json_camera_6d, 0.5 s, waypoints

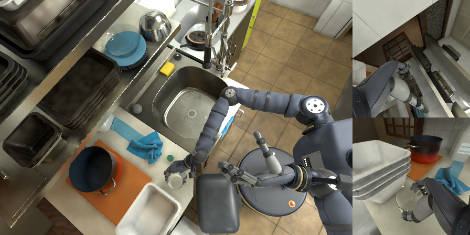R -1 328 1059, -2 82 57, -98 -13 16, 69, tips 15 7 124, 21 91 125, 4 91 125, -13 84 121, -28 86 109. L 163 81 511, -65 -74 17, 76 -62 19, 96, tips 15 12 123, 21 -106 124, 4 -106 125, -13 -107 122, -28 -104 102. Camera 2018, -10 -36 -93
{"right": {"position": [-0.001, 0.328, 1.059], "rotation": [-0.209, 0.554, -0.806, -0.978, -0.134, 0.161], "gripper": 0.069, "thumb": [0.015, 0.007, 0.124], "index": [0.021, 0.091, 0.125], "middle": [0.004, 0.091, 0.125], "ring": [-0.013, 0.084, 0.121], "little": [-0.028, 0.086, 0.109]}, "left": {"position": [0.163, 0.081, 0.511], "rotation": [0.039, -0.255, -0.966, 0.763, -0.617, 0.194], "gripper": 0.096, "thumb": [0.015, 0.012, 0.123], "index": [0.021, -0.106, 0.124], "middle": [0.004, -0.106, 0.125], "ring": [-0.013, -0.107, 0.122], "little": [-0.028, -0.104, 0.102]}}

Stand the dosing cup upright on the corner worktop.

{"right": {"position": [-0.001, 0.332, 1.067], "rotation": [-0.210, 0.551, -0.808, -0.977, -0.137, 0.161], "gripper": 0.054, "thumb": [0.017, 0.037, 0.120], "index": [0.021, 0.073, 0.125], "middle": [0.004, 0.082, 0.125], "ring": [-0.012, 0.082, 0.121], "little": [-0.028, 0.086, 0.109]}, "left": {"position": [0.163, 0.081, 0.511], "rotation": [0.040, -0.255, -0.966, 0.763, -0.617, 0.194], "gripper": 0.096, "thumb": [0.015, 0.012, 0.123], "index": [0.021, -0.106, 0.124], "middle": [0.004, -0.106, 0.125], "ring": [-0.013, -0.107, 0.122], "little": [-0.028, -0.104, 0.102]}}
